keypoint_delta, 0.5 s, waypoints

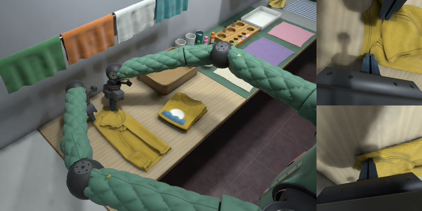R -220 1010 969, -14 96 -23, 72 -6 -69, 2. L -310 1009 898, 18 98 8, 70 -7 -71, 3. Base. Camera 1027, 1 71 70, 100 -2 0

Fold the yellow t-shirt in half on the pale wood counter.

R503500497496499504502499498 L503500497500501498494501504 B500500500
